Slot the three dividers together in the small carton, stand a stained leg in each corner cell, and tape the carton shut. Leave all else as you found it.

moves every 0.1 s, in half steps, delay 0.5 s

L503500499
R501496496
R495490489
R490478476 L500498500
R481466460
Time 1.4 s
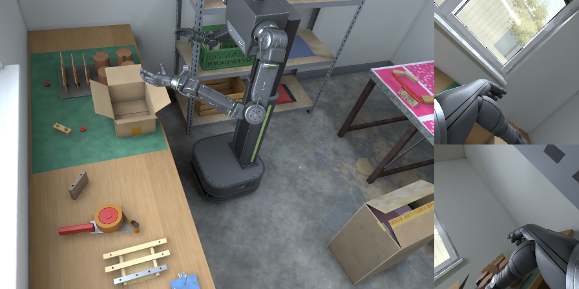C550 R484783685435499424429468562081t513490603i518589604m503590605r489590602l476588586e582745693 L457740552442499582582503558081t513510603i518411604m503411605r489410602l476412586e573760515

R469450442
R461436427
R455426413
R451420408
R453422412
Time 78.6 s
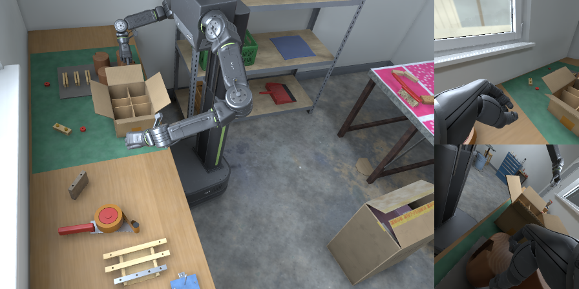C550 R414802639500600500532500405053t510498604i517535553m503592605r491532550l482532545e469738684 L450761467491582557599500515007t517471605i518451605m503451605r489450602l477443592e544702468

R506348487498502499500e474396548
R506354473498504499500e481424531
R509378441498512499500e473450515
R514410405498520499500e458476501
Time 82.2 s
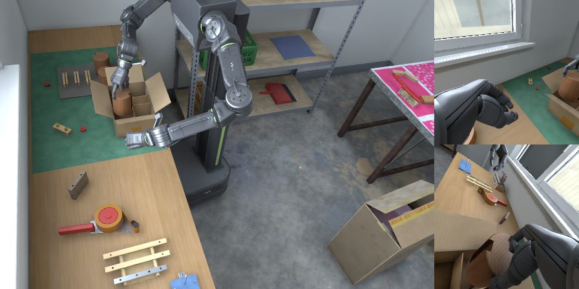C550 R424773545500600500462500407053t510498604i517535553m503592605r491532550l482532545e423737642 L451761467491582557599500515007t517471605i518451605m503451605r489450602l477443592e544702468

R501506503499500497500
R501512503
R499516502
R498514499
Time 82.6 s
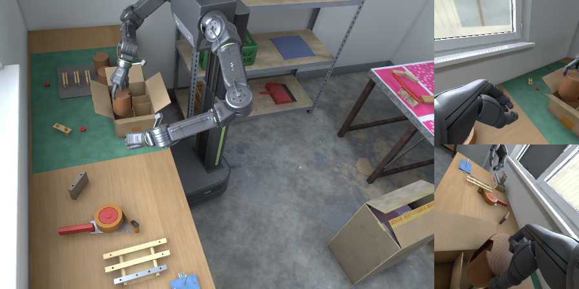C550 R424773545500600500462500407053t510498604i517535553m503592605r491532550l482532545e423737642 L451761467491582557599500515007t517471605i518451605m503451605r489450602l477443592e544702468

R499512497500500500500
R498510496
R499510497
R498512499
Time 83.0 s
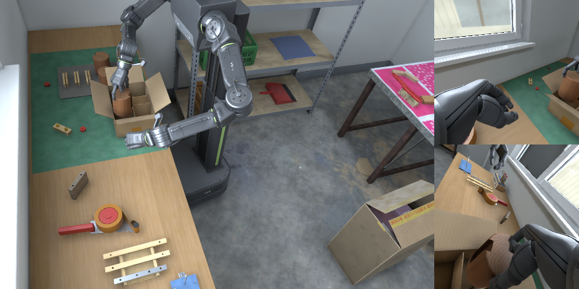C550 R424775545501600500462500407053t510498604i517535553m503592605r491532550l482532545e423737642 L451761467491582557599500515007t517471605i518451605m503451605r489450602l477443592e544702468

R500512500
R501512503
R502508504
R502504504
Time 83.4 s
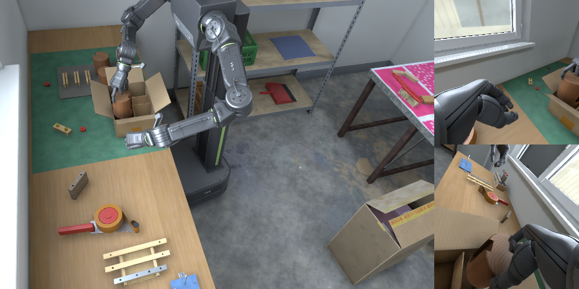C550 R423778544501600500462500407053t510498604i517535553m503592605r491532550l482532545e424738641 L451761467491582557599500515007t517471605i518451605m503451605r489450602l477443592e544702468

hold
R501498503
hold
hold
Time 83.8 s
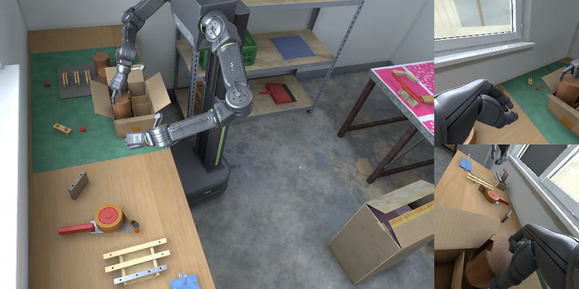C550 R423780544502600500462501407053t510498604i517535553m503592605r491532550l482532545e425738641 L451761467491582557599500515007t517471605i518451605m503451605r489450602l477443592e544702468

R501504503
R502512504
R505528503
R505544503
R505562503
R502578504
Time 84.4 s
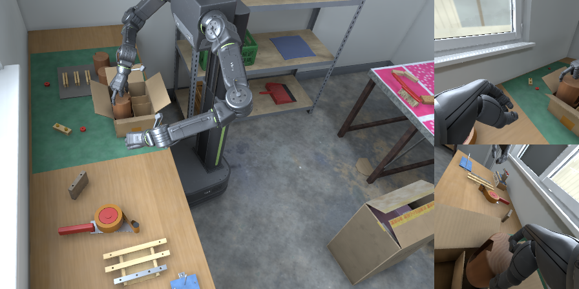C550 R423781544502600500462500407053t510498604i517535553m503592605r491532550l482532545e425738641 L451761467491582557599500515007t517471605i518451605m503451605r489450602l477443592e544702468

R502584504
R502584504
R502572504
R502558504
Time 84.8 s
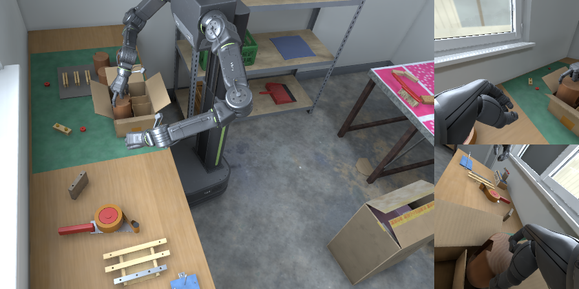C550 R424786544502600500462501407053t510498604i517535553m503592605r491532550l482532545e427740641 L451761467491582557599500515007t517471605i518451605m503451605r489450602l477443592e544702468

R502542504
R502528504
R501514503
hold
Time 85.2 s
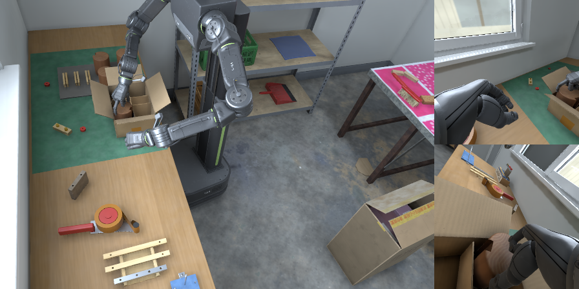C550 R424800544502600500462501407053t510498604i517535553m503592605r491532550l482532545e431743640 L451761467491582557599500515007t517471605i518451605m503451605r489450602l477443592e544702468

hold
hold
hold
hold
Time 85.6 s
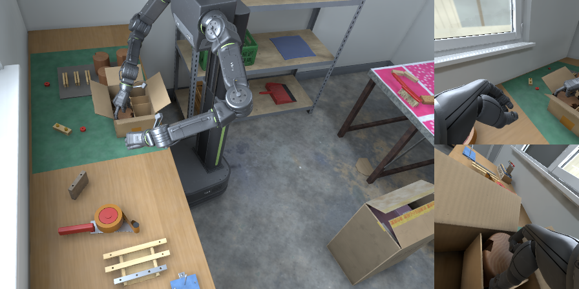C550 R424807544502600500462500407053t510498604i517535553m502592605r491532550l482532545e433745640 L451761467491582557599500515007t517471605i518451605m503451605r489450602l477443592e544702468

R502498501
Re492496494
hold
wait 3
Rt497496500m500506499
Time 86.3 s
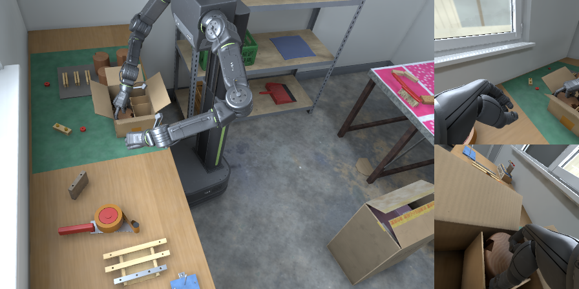C550 R424807544501600500462500407053t510498604i517535553m502592605r491532550l482532545e433745639 L451761467491582557599500515007t517471605i518451605m503451605r489450602l477443592e544702468

Rt496493499m500511497
Rt497492498m500513496
R501502503m500507498
Rt500501500m499501499
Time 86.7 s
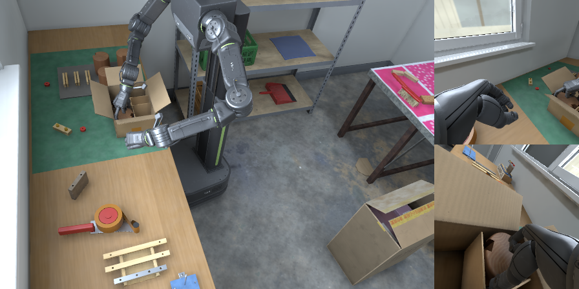C550 R424807544501600500462500407053t510498604i517535553m502592605r491532550l482532545e432744639 L451761467491582557599500515007t517471605i518451605m503451605r489450602l477443592e544702468

Rt501505501m499496501
Rt501507501m499492502
Rt500503500m499490502
Rt500501500m500496501
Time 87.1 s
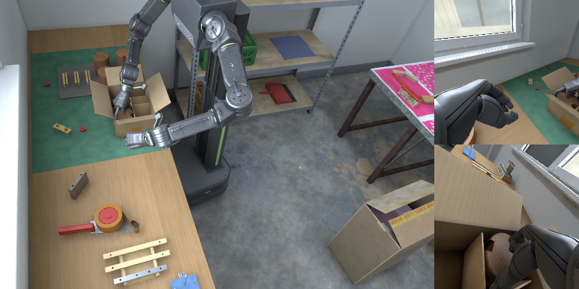C550 R424807544501600500462500407066t507491603i517535553m503603603r491532550l482532545e432744639 L451761467491582557599500515007t517471605i518451605m503451605r489450602l477443592e544702468

Rm501502500
Rm502506499
Rm501506499
Rm500502499
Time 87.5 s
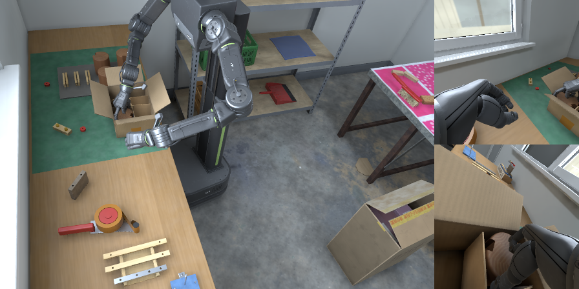C550 R424808544501600500462500407056t507496604i517535553m502594605r491532550l482532545e432745639 L451761467491582557599500515007t517471605i518451605m503451605r489450602l477443592e544702468

Rm500499500
R499498502t500501500
R501488503
R501474503
R501450503t500502501
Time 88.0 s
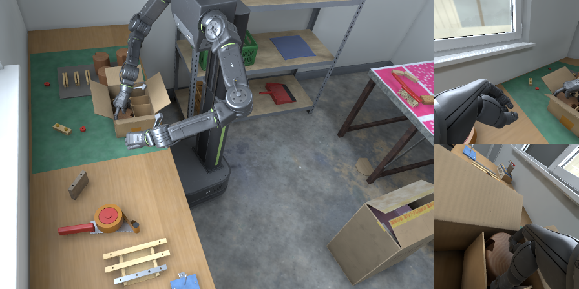C550 R424808544501600500462500407059t507496604i517535553m503599604r491532550l482532545e432745639 L451761467491582557599500515007t517471605i518451605m503451605r489450602l477443592e544702468

R502424501t501502501
R501402503
R499384502t500500499
R486378503496496499500t499499500
R469384503491492499500
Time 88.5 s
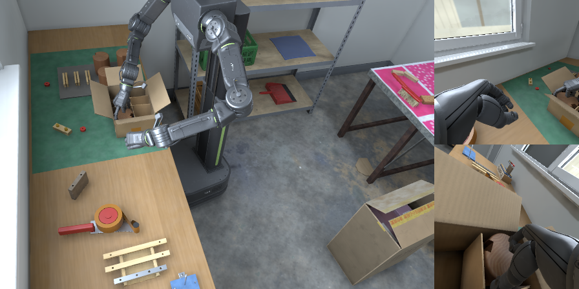C550 R424804544501600500462500407058t508497604i517535553m503599604r491532550l482532545e431744640 L451761467491582557599500515007t517471605i518451605m503451605r489450602l477443592e544702468

R436410502481486499500
R400442501473480501500
R374466503466478503500e452440538
R357478506462480506500
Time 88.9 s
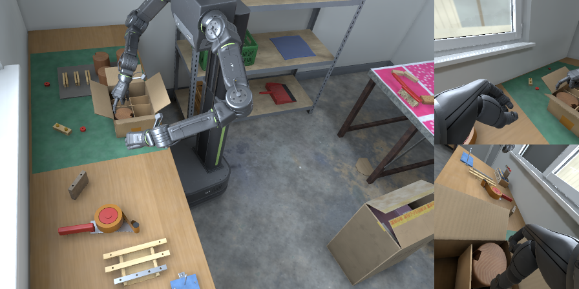C550 R423788544501600499462500407056t508498604i517535553m503599604r491532550l482532545e427740642 L451761467491582557599500515007t517471605i518451605m503451605r489450602l477443592e544702468

R352482510460488512500
R352486515463496516500
R358486519465508522500
R370490527468518529500
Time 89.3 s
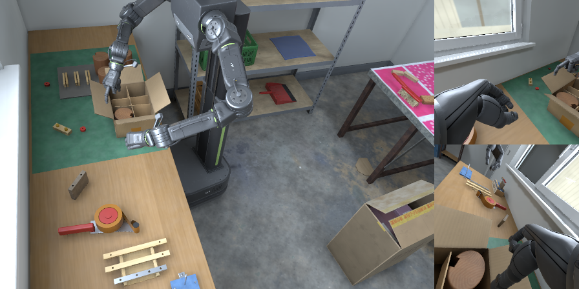C550 R411777543502599488472489405057t507497605i517535553m503599604r491532550l482532545e420733646 L451761467491582557599500515007t517471605i518451605m503451605r489450602l477443592e544702468

R391492532471526531500
R415496536474530531500
R438500540476534527500
R456502547477538526500
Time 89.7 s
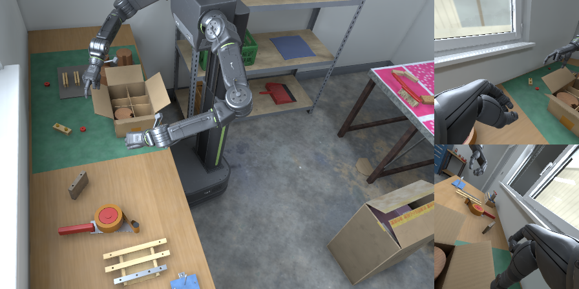C550 R385774544494594466478466409057t507497605i517535553m503599604r491532550l482532545e414725650 L451761467491582557599500515007t517471605i518451605m503451605r489450602l477443592e544702468

R470506557480542522500
R481508570482546519500
R491512584484548516500
R500514595485550511500
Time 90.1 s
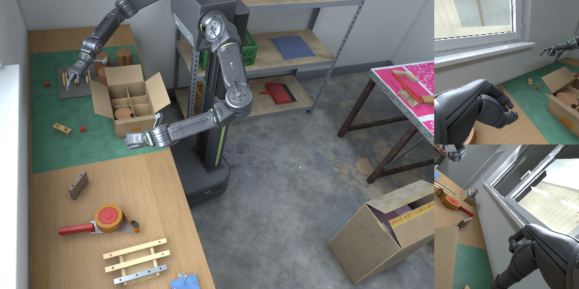C550 R371773548476587456472451418057t507497605i517535553m503599604r491532550l482532545e419729652 L451761467491582557599500515007t517471605i518451605m503451605r489450602l477443592e544702468

R510514606487552505500
R519514617488552499500
R528516629490552493500
R537516637492550487500
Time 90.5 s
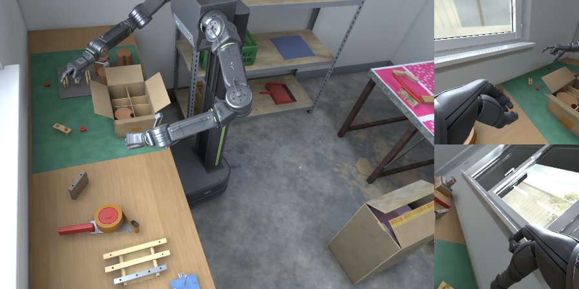C550 R367773558455577455460438433057t507497605i517535553m503599604r491532550l482532545e437744653 L451761467491582557599500515007t517471605i518451605m503451605r489450602l477443592e544702468

R545516643492548483500
R548514645496546478500
R553512646498544474500
R555510647499540470500
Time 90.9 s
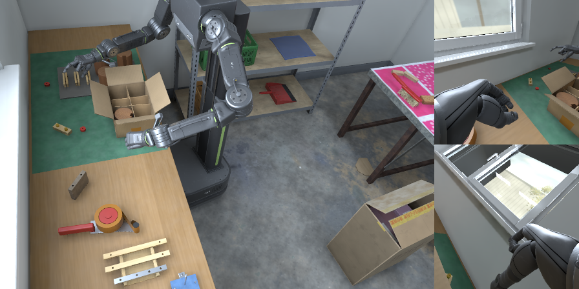C550 R369775576445575463444434450057t507497605i517535553m503599604r491532550l482532545e460754652 L451761467491582557599500515007t517471605i518451605m503451605r489450602l477443592e544702468

R556510645501538467500e582478537
R557508643502536465500e563468563
R558508642504534462500e552462572
R558506642507532461500
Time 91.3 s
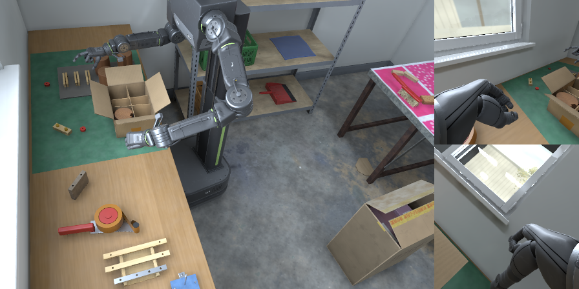C550 R376777597446580473427440467057t507497605i517535553m503599604r491532550l482532545e480755652 L451761467491582557599500515007t517471605i518451605m503451605r489450602l477443592e544702468

R561504641508530460500
R562502640508528460500
R562502640509526458500
R563502638512526457500e529454556
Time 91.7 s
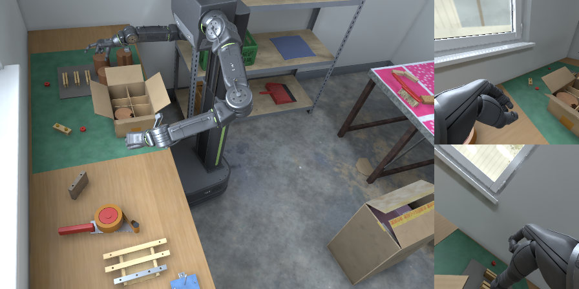C550 R384778617456588482414453480057t507497605i517535553m503599604r491532550l482532545e491751660 L451761467491582557599500515007t517471605i518451605m503451605r489450602l477443592e543702468

R561510634512524457500e525456551
R559522626513522460500
R547542601510518468500
R535560573509512477500
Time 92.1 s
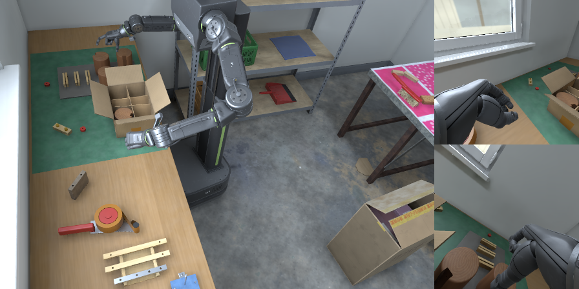C550 R395779641477597491403476493057t507497605i517535553m503599604r491532550l482532545e497744671 L451761467491582557599500515007t517471605i518451605m503451605r489450602l477443592e543702468

R521562544506508485500
R511550522
R506532509
R504516505
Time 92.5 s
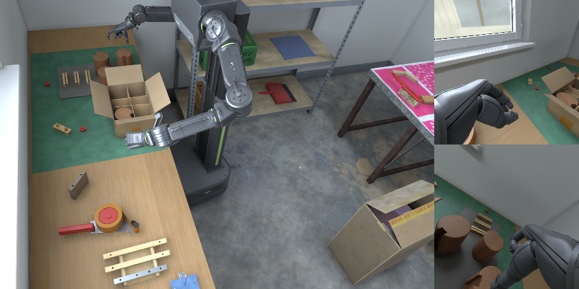C550 R403784659495600498400495503057t507497605i517535553m503599604r491532550l482532545e501737678 L451761467491582557599500515007t517471605i518451605m503451605r489450602l477443592e543702468

hold
hold
hold
Rt500499500m500509497
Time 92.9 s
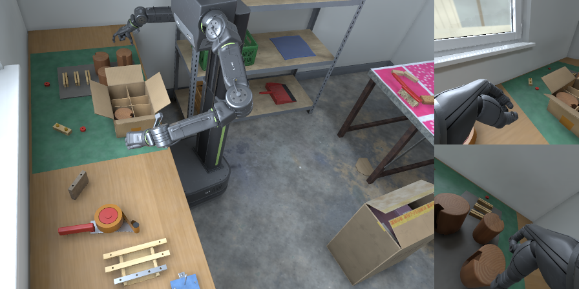C550 R405791663500600500400500505057t507497605i517535553m503599604r491532550l482532545e501738678 L451761467491582557599500515007t517471605i518451605m503451605r489450602l477443592e543702468

Rm500512495
Rm500511495
Rm500506497
hold
hold
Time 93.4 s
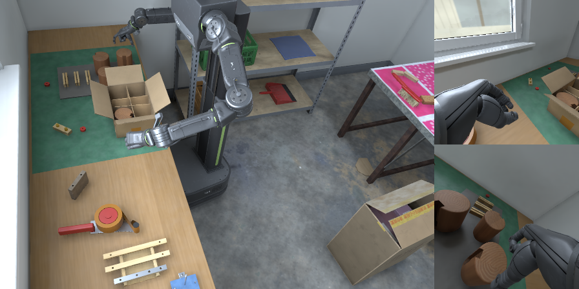C550 R405792663500600500400500506060t507496605i517535553m503604603r491532550l482532545e501738678 L451761467491582557599500515007t517471605i518451605m503451605r489450602l477443592e543702468

hold
hold
hold
R502506501
R502512501
